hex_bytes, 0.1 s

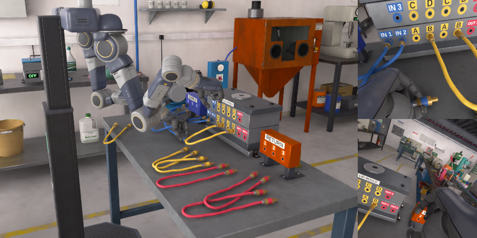R 129 340 1254, 26 91 33, 91 -35 23, 20, tips 15 23 124, 16 71 126, 6 44 74, -10 40 66, -21 39 59. L 23 580 1511, 29 87 -40, -81 0 -59, 4, tips 16 -33 125, 18 -59 126, 7 -44 69, -10 -41 61, -21 -39 56. Base. Camera 1445, 0 31 95, 100 0 0

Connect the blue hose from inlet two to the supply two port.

800800800800800800CCA80080080080080080080080080080080080080080080081A84A791800800800FFF8028258207EF7CE81A8008007F18018017DF800800800800800800
